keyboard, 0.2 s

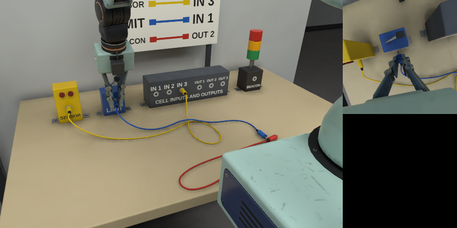R -167 383 780, -10 97 24, 93 1 36, 13. Base. Camera 1250, 0 48 88, 100 0 0

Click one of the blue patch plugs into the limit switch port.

> a2 w5 x13
